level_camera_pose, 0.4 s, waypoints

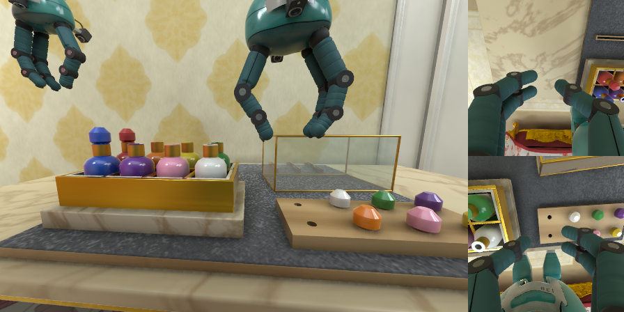R 67 -9 192, 9 100 0, 99 -9 -8, 39, tips 0 -29 145, 12 28 147, -12 28 146. L -339 -102 314, 1 100 1, 100 -1 -9, 22, tips 0 20 145, 12 -19 146, -12 -19 147. Base. Head 5 8. Camera 918, 0 14 99, 100 0 0
R517498298509600500599491492039t500500500i500500500m500500500 L415474329501600501600499491022t500500500i500500500m500500500 B500500500 E500500

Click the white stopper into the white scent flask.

R534510297509600499599491492039 Lt500499500i500499500 E499500
